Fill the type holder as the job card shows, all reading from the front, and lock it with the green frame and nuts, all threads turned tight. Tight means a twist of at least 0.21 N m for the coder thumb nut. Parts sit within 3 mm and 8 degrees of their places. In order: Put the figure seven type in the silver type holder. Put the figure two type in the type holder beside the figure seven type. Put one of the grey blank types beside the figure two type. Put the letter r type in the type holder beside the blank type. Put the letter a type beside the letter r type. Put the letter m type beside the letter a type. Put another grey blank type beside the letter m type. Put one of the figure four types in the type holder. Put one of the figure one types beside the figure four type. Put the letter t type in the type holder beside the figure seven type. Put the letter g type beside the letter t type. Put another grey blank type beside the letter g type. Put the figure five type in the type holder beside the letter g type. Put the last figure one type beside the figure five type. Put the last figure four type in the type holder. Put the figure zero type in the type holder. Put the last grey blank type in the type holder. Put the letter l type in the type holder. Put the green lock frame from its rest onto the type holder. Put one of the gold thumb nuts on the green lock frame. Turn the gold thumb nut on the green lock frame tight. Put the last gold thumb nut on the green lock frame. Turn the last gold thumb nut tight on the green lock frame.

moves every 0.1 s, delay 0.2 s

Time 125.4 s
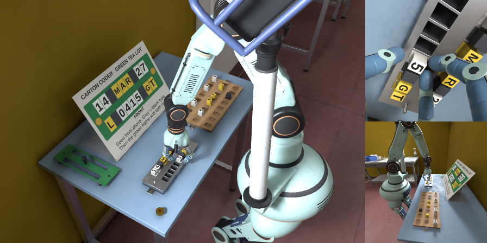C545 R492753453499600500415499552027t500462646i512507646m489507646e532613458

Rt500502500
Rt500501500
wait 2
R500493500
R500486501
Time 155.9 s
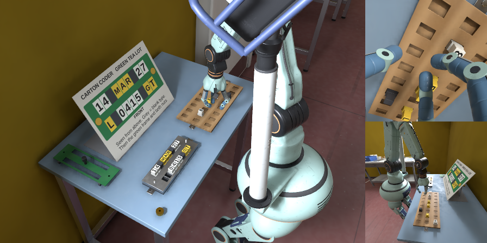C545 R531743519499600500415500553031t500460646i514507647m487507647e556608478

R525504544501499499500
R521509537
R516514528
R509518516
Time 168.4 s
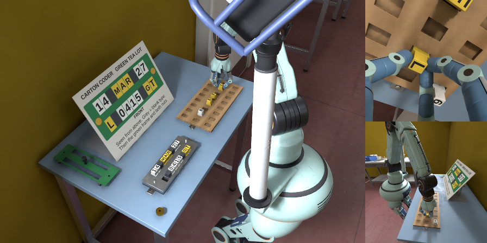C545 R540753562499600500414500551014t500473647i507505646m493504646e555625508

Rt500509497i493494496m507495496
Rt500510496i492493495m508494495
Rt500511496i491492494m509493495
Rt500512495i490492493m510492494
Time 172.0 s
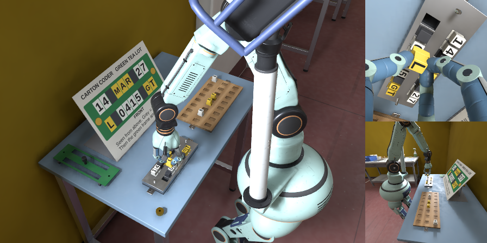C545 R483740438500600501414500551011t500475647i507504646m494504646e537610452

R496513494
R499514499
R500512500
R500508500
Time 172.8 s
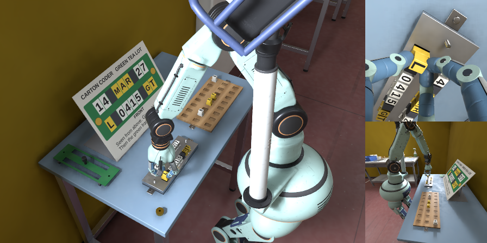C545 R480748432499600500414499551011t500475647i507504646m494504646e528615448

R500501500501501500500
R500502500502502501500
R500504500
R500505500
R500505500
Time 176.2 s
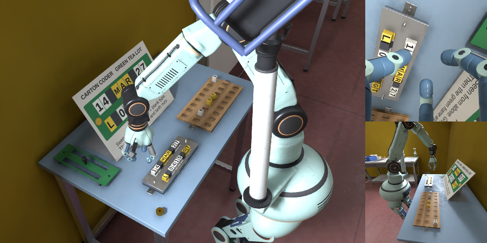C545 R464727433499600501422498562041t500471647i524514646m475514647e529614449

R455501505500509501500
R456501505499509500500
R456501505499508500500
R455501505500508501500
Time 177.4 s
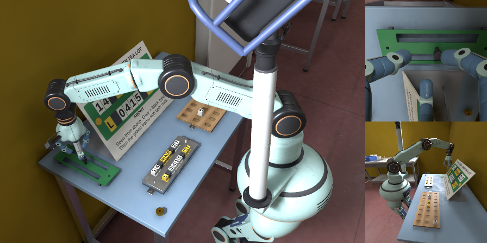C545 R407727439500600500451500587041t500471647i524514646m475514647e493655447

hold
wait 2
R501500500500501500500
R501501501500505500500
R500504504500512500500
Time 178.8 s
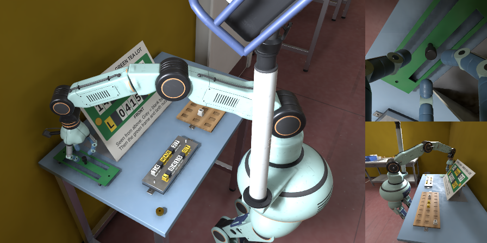C545 R407741447500600500541500591041t500471647i524514646m475515647e491660451

hold
hold
R500508500500499501500t500506500i496497500m505497500
R499516501
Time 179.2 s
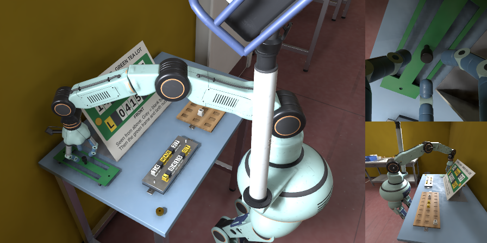C545 R407742448500600500552500586041t500471647i524514646m475515647e491661451

R500518501t500506500m505497500
R500516500t500506500i496498500m505497500
R500510500t500506500i496498500m505497500
Rt500506500i496498500m505497500
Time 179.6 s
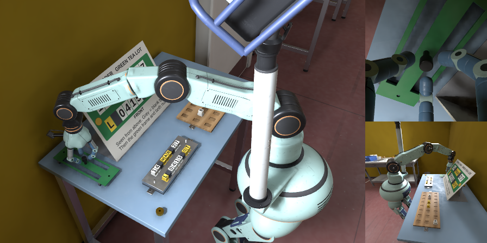C545 R406747449500600500551501586033t500476647i522512647m479512647e490663452

Rt500506500i496498500m506497499
Rt500506500i496498500m506497499
Rt500501500i496497500m505497500
Ri496497500m500499500
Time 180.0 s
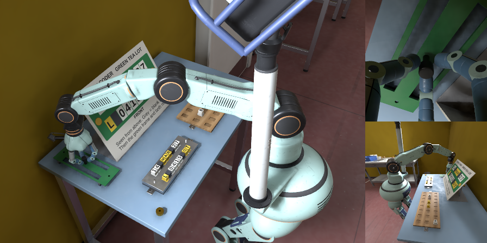C545 R406750449500600500551501586019t500484647i517510647m485509647e490664452

Ri495497500
R500499500t500511496i491495495m511493494
R500493500t500517492i484491490m519489489
R500485499t500518491i483490488m522488487
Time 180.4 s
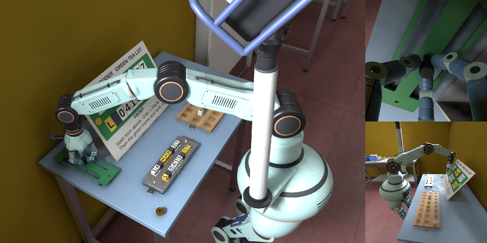C545 R407750449500600500551501586016t500484647i514507647m486508647e490664452

R501476497500499500500
R505472494500497500500i483490489
R515479487500491500500t500518490i480489487m522486485
R525487480500484500500t500520489i478488485m524485483
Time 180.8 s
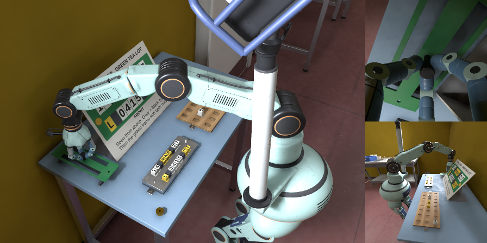C545 R407743448500600500550501587012t500487647i513507646m488508647e491661451

R536493479500479500500t500521487i475486482m526483480
R544494483500474500500
R549495491500472499500
R551497497500472499500
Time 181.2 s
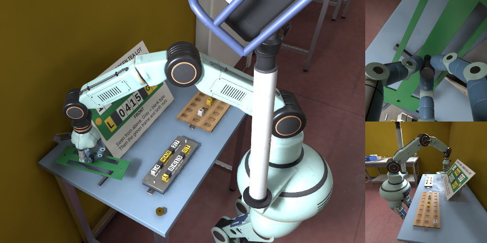C545 R420738440499600500525501597011t500488646i513507646m488508647e499645449

R550499503500472499500
R549500508500472499500
R549500511500473499500
R549501511500474499500
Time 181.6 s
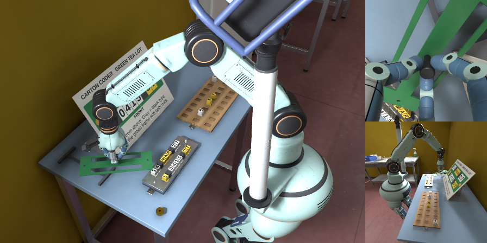C545 R442737439499600500482500598011t500488646i513507646m488508647e512628450

R549501512500474499500
R549501512500474499500
R548501512500474499500
R546502512500474499500
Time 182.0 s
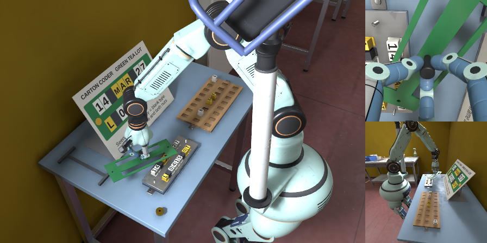C545 R464738445499600500445500583011t500488646i513507646m488508647e525617453

R539502510500479499500
R531503508501483499500
R521504505501488499500
R511505502500494499500
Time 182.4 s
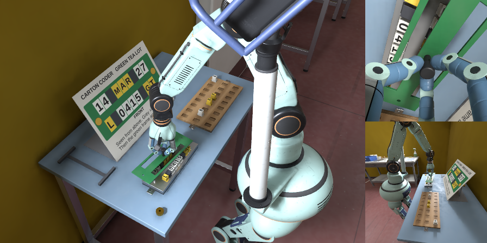C545 R483739449499600500419500559011t500488646i513507646m488508647e536610456

R504503501
R501501501
hold
hold
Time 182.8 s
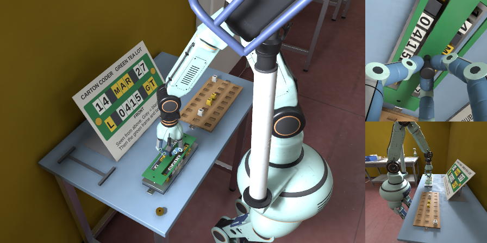C545 R487741450500600500414500551011t500488646i513507646m488508647e538609456

hold
R501502499501500499500
R501504499502501499500
R500505499
R500505499
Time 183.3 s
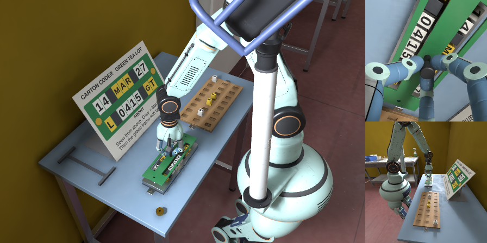C545 R488742450501600501414500552011t500488646i513507646m488508647e538609456

R501506500
R501505500
R500505500
R500505500t499520489i475487482
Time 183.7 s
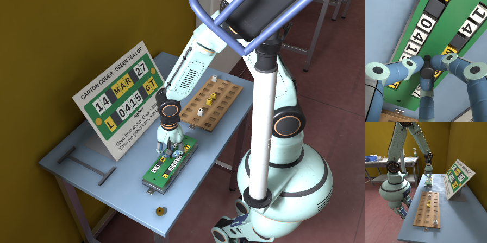C545 R488744450501600502415500552011t500488646i513507646m488508647e536610456

R500505500
R500505500
R500505500
R500504500
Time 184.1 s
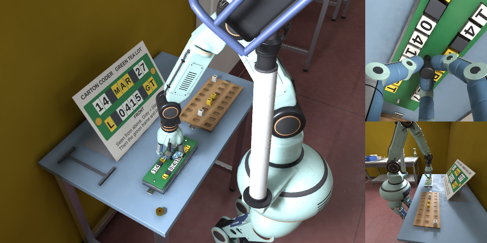C545 R488747450501600502415500552011t500488646i512508646m488508647e534611456

R500502500
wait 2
Rt500513493i484492490m517489489
Rt500502499i497498499m503498499
R500499500t500498500i501501500m499501500
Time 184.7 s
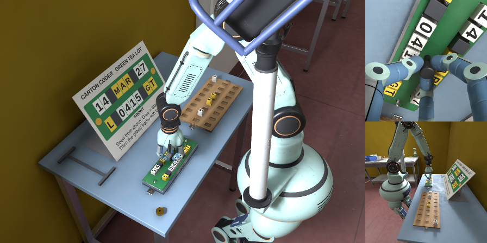C545 R488748450501600502415500552011t500488647i512508646m488508647e532612456

R500498500t500496500i503502500m497502500
R500492500t500492499i506504499m494503499
R498485498500498499500t500483499i515509499m486508498
R493483493500492499500t500486500i511506500m488506499
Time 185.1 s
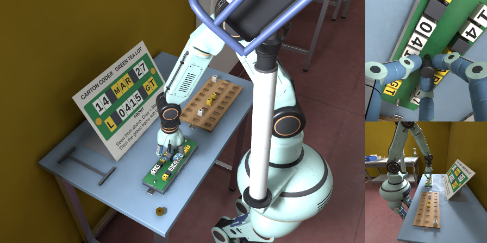C545 R488748450501600502415500552018t500484647i515509646m486509647e532612456

R488487486500484500500t500492500m492504500
R478493475499472500500i502500501
R471498466499462499500
R469500459499456500500
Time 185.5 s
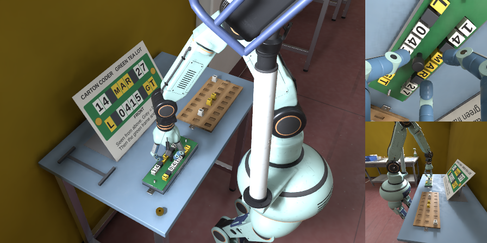C545 R484741446501600502407500536044t500470646i526515646m474515646e536610454

R474501457498456500500
R487501453498456500500
R500500452499458501500
R510499451499459501500
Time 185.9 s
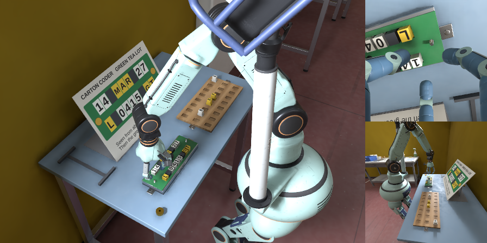C545 R472741427501600501404502471045t500470646i527515647m474515646e527615447

R515500453499461500500
R515503459499466500500
R511506470498475500500
R507514482498484500500
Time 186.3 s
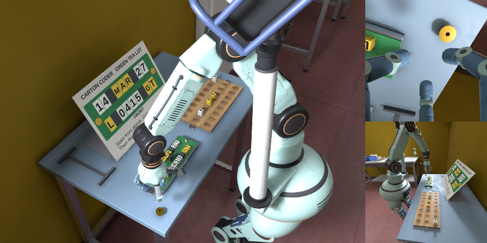C545 R476741406500600501439501421045t500470646i527515647m474515646e527616437

R504521491499492500500
R501520497500497500500
R500514499
R500506500
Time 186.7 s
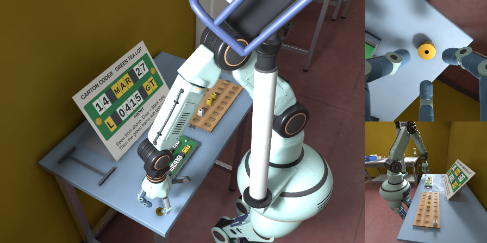C545 R479748399500600500457500410045t500470646i527515647m474515646e525618432

hold
hold
R500500500
R500502500t500504500i495498500m504498500
R500509501
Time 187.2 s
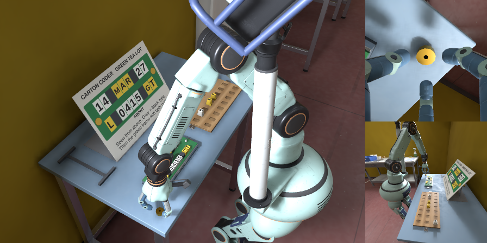C545 R479750399500600500458500409045t500470646i527515647m474515646e523620430

R500516501t500504500i495498500m504498500
R499516500t500504500i495497499m504498500
R500513500t500504500i495497500m504498500
R500507500t500504500m504498500
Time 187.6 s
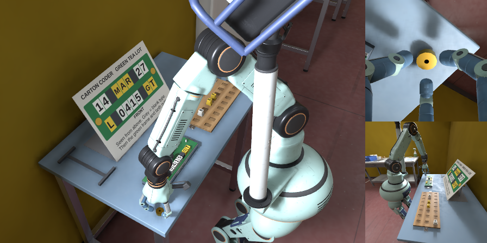C545 R479754399500600500457500410037t500474646i522513647m477514646e521622429

Rt500504500i496498500m504497500
R500500500t500504500i495497500m504497500
Rt500504500m504497500
Rt500501500i498499499m501499500
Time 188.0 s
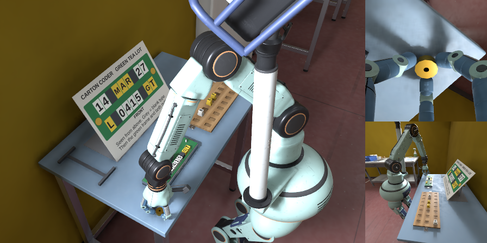C545 R479758399500600500457500410027t500479646i518511647m481511646e519624429

Rt500505498i492495496m507496497
Rt500510495i486492492m513493493
R500499500t500513494i483490490m517491490
R500492500t500512494i484491491m516491491
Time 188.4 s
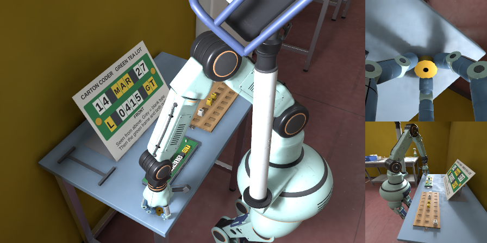C545 R479758399500600500457500409023t500480647i516509647m483510647e519624429

R500484500t500507497i489494495m511494495
R500473501i489495495m510494495
R499466502500499500500
R497470508500497500500
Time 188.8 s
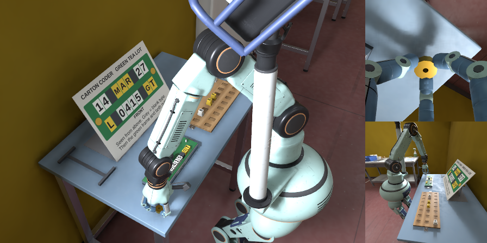C545 R479753399499600500457500410022t500481646i516509646m483510646e521622430

R494480516500494499500t500509496i487494493m512493493
R489490528500489499500t500507497i489495495m511494495
R486497540500484500500
R487499547501481500500t500508496i489494494m512493494
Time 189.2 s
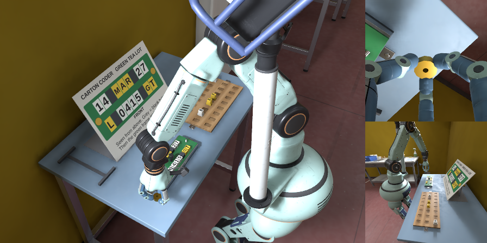C545 R477742404500600500464500407022t500481646i515509646m483510646e527616435

R490500550501480500500t500509496i487493493m513492493
R499500549501479500500t500511495i485492492m515491492
R509500549501478500500
R519499547501477500500i485492492m516491492
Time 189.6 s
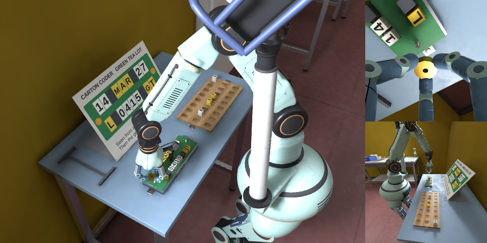C545 R472741422500600500488500401022t500481646i515509646m483509646e527615444

R525499544501477500500
R528500542501478500500
R529500542501477500500
R530500541501477500500
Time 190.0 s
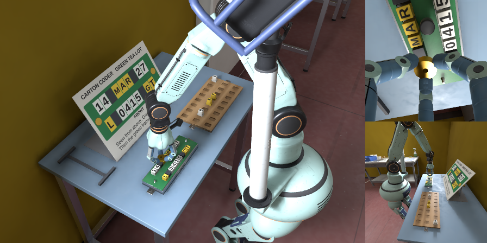C545 R479741443500600500523500403021t500481646i515509646m483509646e533612453

R530499541501477499500
R528499538501479499500
R525501534501481500500
R520506526501485500500
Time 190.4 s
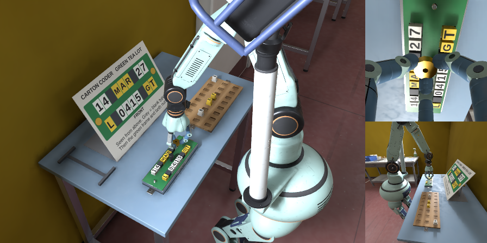C545 R493741464500600500558500418021t500481646i515509646m483509646e542608460

R513511517501490499500
R507512509501495499500
R503510504501498500500t500509496i487494494m514493493
R500506500t500508497i489495495m512494494
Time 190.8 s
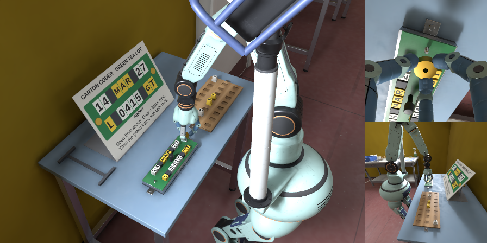C545 R501744473500600500572500431021t500481646i515509646m483509646e545607464

Rt500507497i490496495m511494494
R500500500i489496495
hold
hold
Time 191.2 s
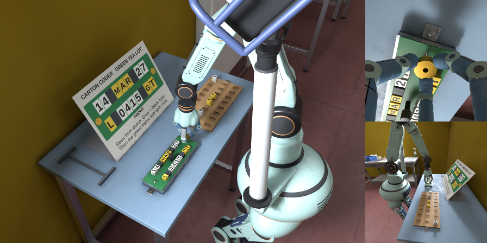C545 R501747474500600501573501432022t500481646i516509646m483510646e542609465

hold
R499500501
R499501502
R499503502499500500500
R500505501
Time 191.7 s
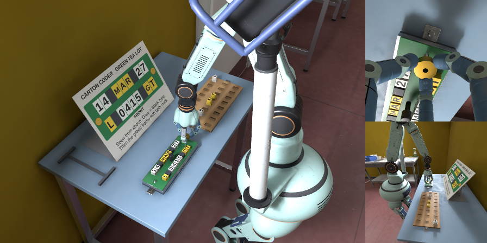C545 R501747475500600501573501432022t500481646i515509646m483509646e542609465

R500506500
R500506500
R500505500
R500505500
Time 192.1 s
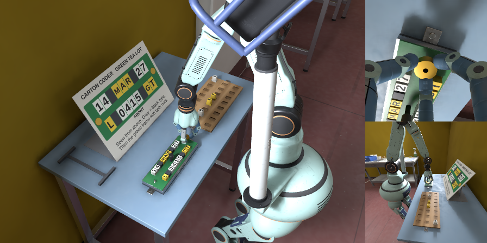C545 R501749475500600500573500432022t500481646i515509646m483509646e540610466

hold
hold
Rt500508497i488493494m513493494
Rt500507497i490494495m512494495
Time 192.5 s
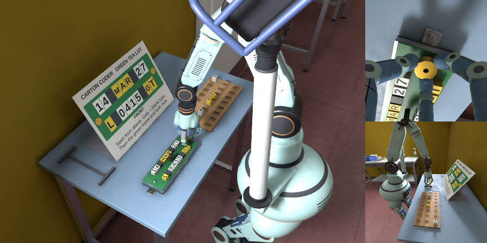C545 R501751475500600500573500432022t500481646i515510646m483510646e539611467

R500500500500504500500
R500500500500524500500
R500501500500545500500
R500501500500553500500t500508497i488495494m512493494
R500500500500554500500t500509496i486494493m513491493
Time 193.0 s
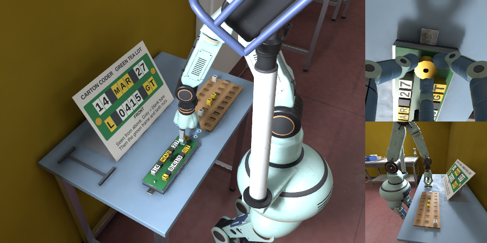C545 R501751475500600500553500415022t500481646i516509646m484511646e539611467

R500500500500557500500t500510496i484494492m514490492
R499500500500557500500t500511495i483493491m515490491
R499500500500556500500
R499500500500555500500
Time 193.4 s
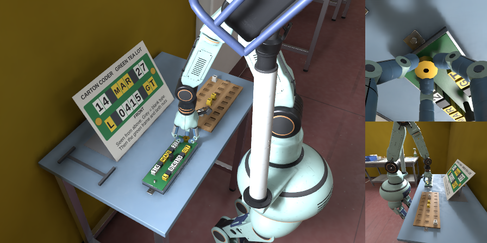C545 R502751475500600500473500404021t500482646i516509646m484510646e539611467

R499500500500555500500
R499500500500555500500
R499500500500556500500
R499500500500556501500
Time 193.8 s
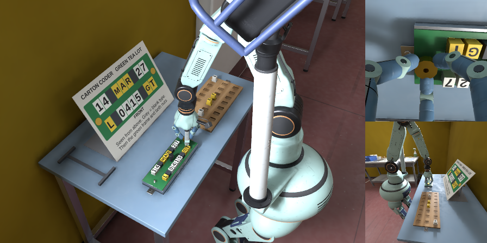C545 R501751474500600500410500457021t500482646i516509646m484510646e538611467

R499500500501556501500i483494492
R499500501500556500500
R499500501500556500500
R499500501500556500500
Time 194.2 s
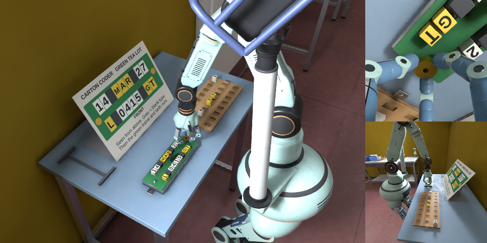C545 R501751474500600501408500539021t500482646i516508646m484510646e538611467

R499500501500555500500
R499500501500556500500
R499500501501556501500
R500500501501555501500
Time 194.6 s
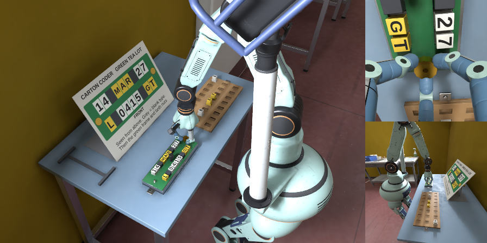C545 R501751475501600500469500595021t500481646i515508646m483510646e538611467

R500500501500556500500i484495492m515491492
R500500501500555500500
R500500501500556500500
R500500501500555500500
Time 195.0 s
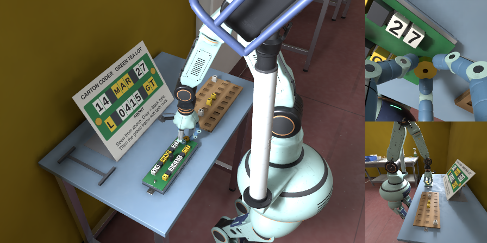C545 R501751475500600500552500586021t500481646i515509646m483509646e538611467

R500500500501557500500
R500500500501551500500
R500500500500532500500
R500500500500511500500
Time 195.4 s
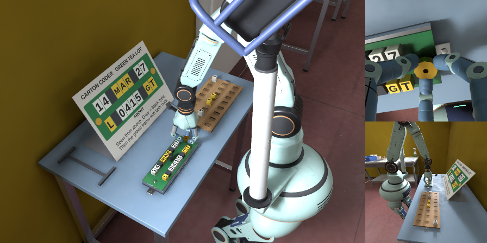C545 R501751475500600500598500519021t500482646i515510646m483510646e538611467

Rt500508496i487495493m514492493
Rt500506497i490496495m511493495
Rt500505498i492497497m509495496
R500500500500497500500t500502499i497499499m503498499
R500499500500491500500t500499500i501500500m499500500
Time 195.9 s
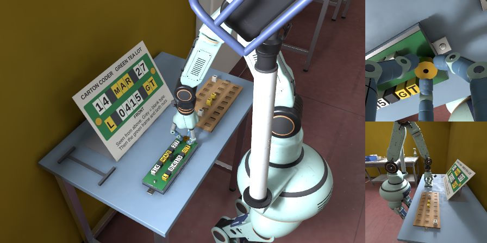C545 R501751475500600500600500500022t500482646i515510646m483510646e538611467

R500498500500473500500t500497500i502501500m498501500
R500496500500454500500t500498500
R500496500500447500500
R500498500500446500500
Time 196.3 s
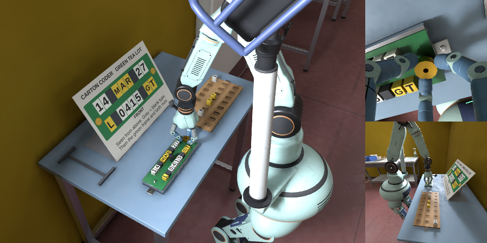C545 R501751475500600500598500521025t500480646i516511647m480510647e539611467

R500499500500445500500i502501500
R500499499500444500500t500499500
R500500499500444499500i502501500
R500500500500445499500
